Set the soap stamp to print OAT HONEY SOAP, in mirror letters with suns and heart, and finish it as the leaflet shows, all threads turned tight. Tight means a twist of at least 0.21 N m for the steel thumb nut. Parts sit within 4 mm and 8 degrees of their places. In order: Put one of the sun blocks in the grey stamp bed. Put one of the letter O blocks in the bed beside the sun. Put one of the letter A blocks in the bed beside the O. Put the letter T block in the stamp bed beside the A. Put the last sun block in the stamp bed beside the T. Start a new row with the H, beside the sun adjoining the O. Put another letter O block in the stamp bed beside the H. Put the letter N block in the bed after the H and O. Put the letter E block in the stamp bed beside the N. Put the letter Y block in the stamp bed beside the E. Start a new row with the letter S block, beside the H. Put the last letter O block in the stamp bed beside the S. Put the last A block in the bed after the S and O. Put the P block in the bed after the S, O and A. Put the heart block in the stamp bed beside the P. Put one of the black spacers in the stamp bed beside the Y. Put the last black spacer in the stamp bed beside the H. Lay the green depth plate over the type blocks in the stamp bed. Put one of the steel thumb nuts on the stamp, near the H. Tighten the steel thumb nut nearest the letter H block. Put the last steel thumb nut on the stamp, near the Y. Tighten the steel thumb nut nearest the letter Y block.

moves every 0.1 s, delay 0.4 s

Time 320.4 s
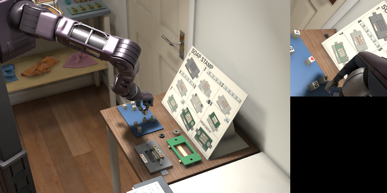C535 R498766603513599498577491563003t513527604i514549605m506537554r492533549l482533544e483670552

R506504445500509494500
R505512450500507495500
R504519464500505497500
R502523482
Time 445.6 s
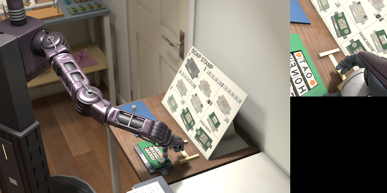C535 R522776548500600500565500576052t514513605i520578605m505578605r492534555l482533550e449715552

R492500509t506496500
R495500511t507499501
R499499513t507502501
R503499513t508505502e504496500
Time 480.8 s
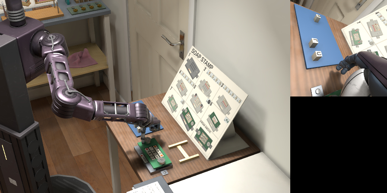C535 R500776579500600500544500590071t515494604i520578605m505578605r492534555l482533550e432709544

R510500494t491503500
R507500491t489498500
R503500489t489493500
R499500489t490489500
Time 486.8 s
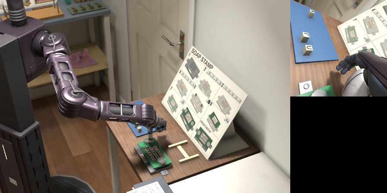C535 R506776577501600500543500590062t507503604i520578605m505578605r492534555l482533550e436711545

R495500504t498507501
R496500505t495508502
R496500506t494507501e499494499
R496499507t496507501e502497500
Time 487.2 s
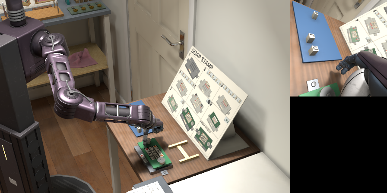C535 R503776575500600500544500590073t518492603i520578605m505578605r492534555l482533550e433710544

R498500508t497508501e500498500
R500500510t499509501
R501500511t500510501
R502499511t501513501
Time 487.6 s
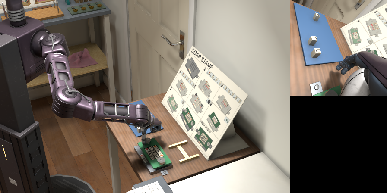C535 R501776576500600500544500590070t513495604i520578605m505578605r492534555l482533550e432709544

R504499509t498513501
R507499508t497514501
R508499508t496515501
R499499502500500500500t494517501
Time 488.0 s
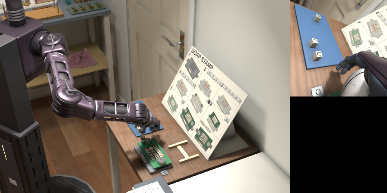C535 R500776579500600500544500590070t514495604i520578605m505578605r492534555l482533550e432708544

Rt492519501
Rt492520500
Rt493518500
Rt493518500
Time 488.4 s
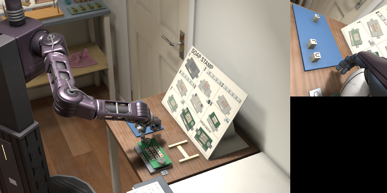C535 R501776580500600500545501590071t518494604i520578605m505578605r492534555l482533550e434708544

R503499504t493518500
R501499504500499499500t497508501i500491500m500491500
R495498502t498507501i500498500m500498500
R492495500t499513501i500497501m500497500r500500498l500500499
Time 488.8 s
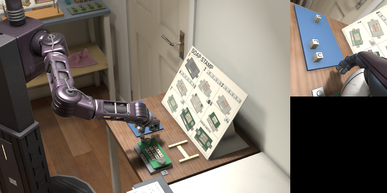C535 R500776579499600499545501589066t514499604i520578605m505578605r492534555l482533550e433708544

R494488498t500519500i500497500m500497499l500500498
R498484495t500519498i500492500m500493499r500500497
R502487488t501515498i500491499m500491499l501500498
R505494483t499496500i500499500m500498501r500500502l500500502
R506500482t499491501i501500500m500499501r500500502l500500502
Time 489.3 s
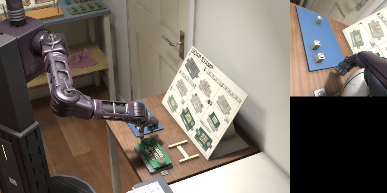C535 R498776579500600499544500590057t513504605i520574606m505574605r492534555l482533550e430707543

R504502486i500501500
R502501493r500500501
R500500499500500500500
hold
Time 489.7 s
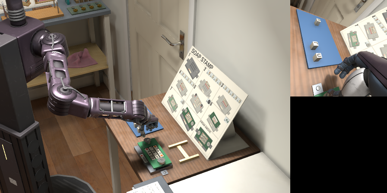C535 R499771574500600500544500590031t513522604i520566605m505566605r492534553l482533548e429706542

hold
hold
hold
hold
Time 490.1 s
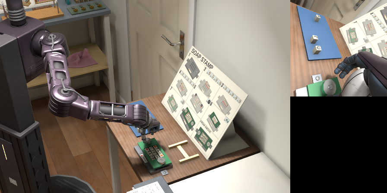C535 R500772570500600500544500590041t512512605i520566605m505567605r492534555l482533550e429707543

R501500502
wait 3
R498507501
R497513500
R498513500
R499508501
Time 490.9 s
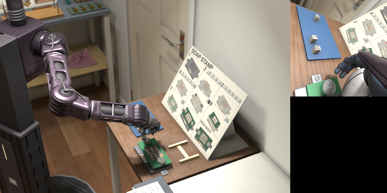C535 R500772570500600500544500590041t512512605i520566605m505567605r492534555l482533550e430707543

hold
hold
hold
Rt500505500i500495500m500495500
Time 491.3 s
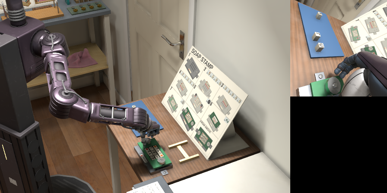C535 R499776570500600500544500590041t512512605i520566605m505567605r492534555l482533550e429710543

hold
Rt500506500i500495500m500495500
Rt500505500i500495500m500495500
Rt500505500i500495500m501495500
Rt500505500i500495500m501495500
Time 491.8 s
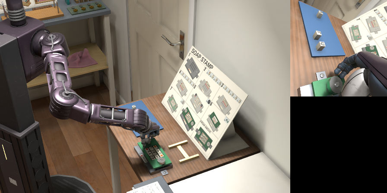C535 R499777570500600500544500590040t512513605i520566605m505566606r492534555l482533550e430710543

Rt500501500i500495500m500494500
Rt500502499i500499499m500499499
Rt502519494i499492497m499492496r500500499l500500499
Rt504535485i498484494m499485492r500500497l500500498
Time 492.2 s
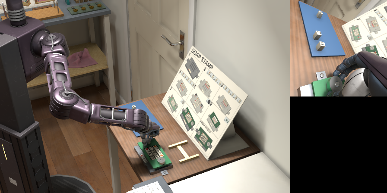C535 R499777570500600500544500590027t512519605i520559605m505559606r492534555l482533550e430710543

Rt506543477i497479492m499479490
Rl501500498
R500499502500504500500i497479492m499479490r500500498l501501498
R500499502500510500500r500500498
R500499502500515500500r500500498l500500498
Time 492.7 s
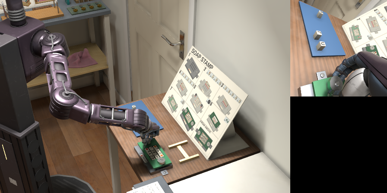C535 R499777570500600500544500590021t513522604i520555605m505556605r492534554l482533549e430710543

R500499501500517499500
R501499501500518499500t509542477i498480492r500500498l500500498
R501499501500518500500
R501500501500518500500
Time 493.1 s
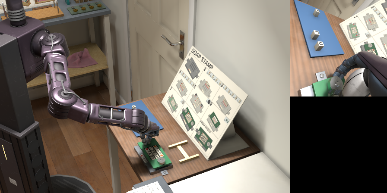C535 R499777570500600500551500586020t511522604i519555605m509556605r492534551l482534546e429709543

R501500500499518500500t513542476m495478488r500501498l500501499
R501500500499518500500
R501500500500518500500
R500499501500518500500t514538480i498482493m503486494r500501499l500501499
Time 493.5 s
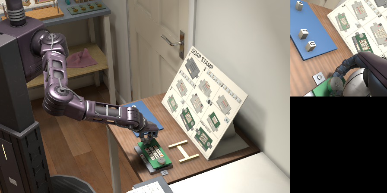C535 R499777570500600500570500571020t507522604i519554605m510556605r492534549l482534544e426705542

R499499502500516500500t514541476i497479491e520467507
R499500503500514500500i497479491m504486494
R499499503501512500500m501483492r499501500e497504499
R499499503500509500500
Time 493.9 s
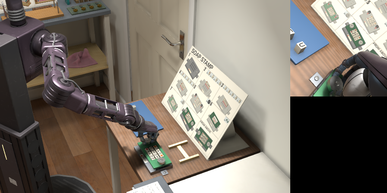C535 R499777570500600500585500552017t508523604i520555605m500552603r492535548l482535543e427696542

R499499504500507500500
R498499504500506500500t515540477i495479491m498481491
R499499504500506500500
R499499504500508500500
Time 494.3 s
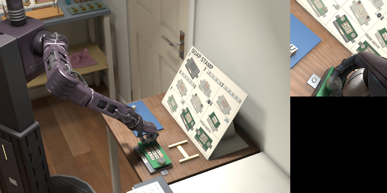C535 R500777569500600500593500537017t508524603i522555605m506554604r491536547l482536543e431689543

R499500504500512501500t517540476e489520498
R499500504500515501500e491520499
R499499503500513500500t519541475i494479490m499481490e494515500
R499499503500509500500
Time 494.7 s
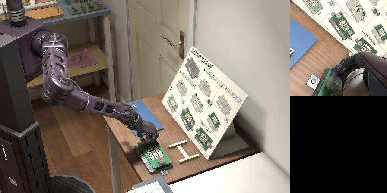C535 R500777569501600500596499529017t507524603i523554605m505554605r491536547l482536543e426695541

R499499503500507500500e500507501
R499499504500507501500
R499499504500507500500
R499499503500507500500e501505501
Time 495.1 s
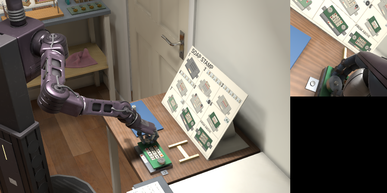C535 R500777570501600500599499514017t506524603i522554605m506554605r491536547l482536543e422701541

R499499503500507500500
R499499502500498500500e501498500
Re501498500
hold
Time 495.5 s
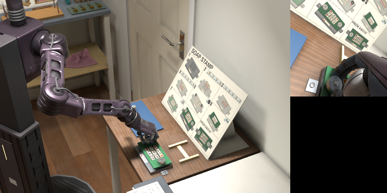C535 R500777570501600500600499506017t506524603i521554605m506554605r491536547l482536543e421704541

hold
hold
R499499502500500500500
hold
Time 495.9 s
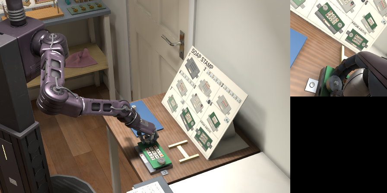C535 R500777569501600500600499507018t507524603i521554605m506554604r491536547l482536543e421703541

Rt519541475i496477489
hold
Rt513527489i497485495m498488495
Rt503505499i501497499m500498499
Rt500498500i501501500m501502500
Rt500497500i501503500m501504500
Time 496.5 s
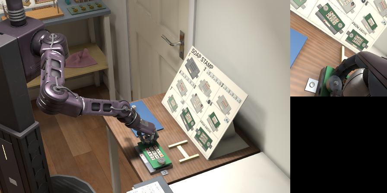C535 R500777569502600500600498508018t507524604i520555605m506554604r491536547l482536543e421703541

Rt502492500i500508500m500507500r500499501l500499501
Rt505483500i500518500m500518500r500500503l500498504
Rt506486500i499513500m499513500r500500504l500499503
Rt504492500i499506500m499507500r500499503l501499504
Rt502499500r501498504l501499503
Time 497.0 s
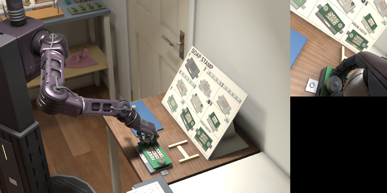C535 R500777570502600500600498508023t506521604i521557605m506557605r491536547l482536543e421703541

R500500501l501499503
R500496501r500499503
R500488502499501501500t501501501e507482500
R499477502l500500501
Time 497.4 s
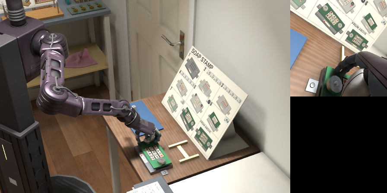C535 R500776570501600500600499508052t512506604i520571605m506571605r491535551l481534546e421703541

R498467503r500500501e508453502
R493462504
R484465509500500501500e494456504
R477473511e489463505
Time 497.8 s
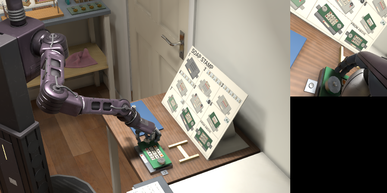C535 R500775569501600500600499507051t512507604i520570605m505571605r492533554l482533549e422701541

R476486511e495466507
R481495509e502472508
R489500506
hold
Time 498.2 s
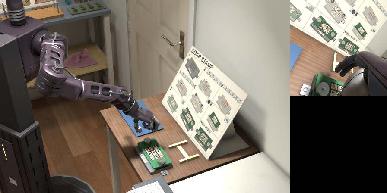C535 R497761571500600499600500506050t513508605i520570605m505571605r492533555l482533550e422684542

hold
hold
hold
hold
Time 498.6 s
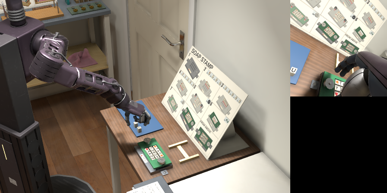C535 R489758574500600499600500506050t513508605i520570605m505571605r492533555l482533550e421673544

hold
hold
hold
hold
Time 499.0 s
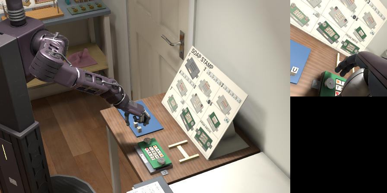C535 R489758574500600500600500506050t513508605i520570605m505571605r492533555l482533550e421673544

hold
hold
hold
hold
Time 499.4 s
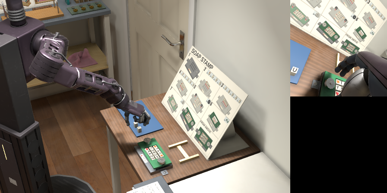C535 R489758574500600500600500506050t513508605i520570605m505571605r492533555l482533550e421673544

done
